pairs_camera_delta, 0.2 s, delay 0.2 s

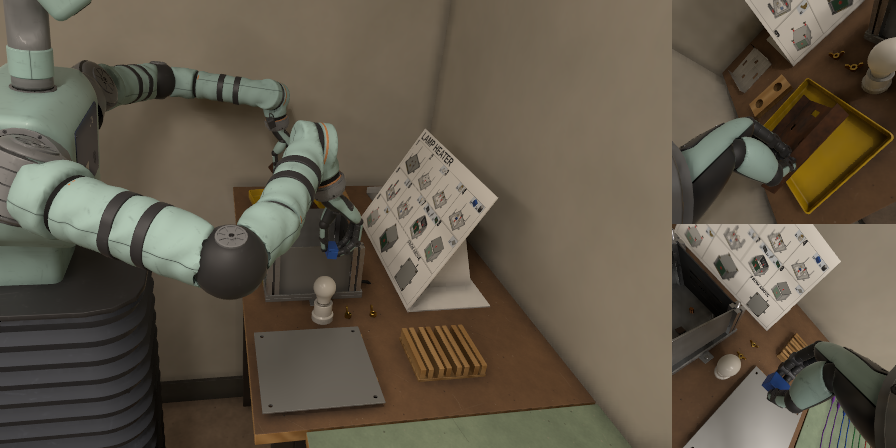R -7 42 1021, -33 86 39, 93 21 32, 12, tips 13 28 104, 19 52 105, 6 52 105. L -161 -150 1563, -45 85 28, -82 -28 -50, 0, tips 13 -35 102, 18 -42 105, 3 -43 105. Base. Camera 708, 8 -89 -46

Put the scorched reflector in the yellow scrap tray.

R: position x=+0 y=+0 z=+0 grip=-12 thumb thumb_x=+3 thumb_y=+19 thumb_z=-7 index index_x=-1 index_y=-10 index_z=-4 middle middle_x=-1 middle_y=-9 middle_z=-4 | L: position x=-26 y=+40 z=+11 rotation rx=+0.0 ry=+0.1 rz=+0.0 thumb thumb_x=+5 thumb_y=-35 thumb_z=-23 index index_x=-3 index_y=+32 index_z=-25 middle middle_x=+2 middle_y=+19 middle_z=-14 | base forward=+0 left=+0 turn_left=+0.0
